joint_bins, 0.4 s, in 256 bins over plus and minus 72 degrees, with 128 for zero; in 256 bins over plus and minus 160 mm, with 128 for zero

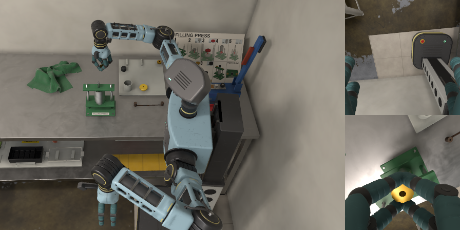R joints 94 78 -82 96 92 -103 -139, 444 -431 261, -1 0 -100, -93 38 1, 0, tips 19 -3 130, 19 4 130, -19 3 130, -19 -3 130. L joints 27 122 2 123 -49 98 -61, 303 341 391, 0 0 -100, -1 -100 0, 112, tips 19 66 131, 19 -66 131, -19 -66 131, -19 66 131. Torso joints 715. Base. Camera 203 808 1450, -7 -63 -78, -99 -1 10

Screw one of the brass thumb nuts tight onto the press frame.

125 106 121 112 125 137 97 0 128 128 128 128 128 128 128 128 128 128 128 128 128 128 128 128 128 128 128 255 128 128 128 128 128 128 128 128 128 128 128 128 128 128 128 128
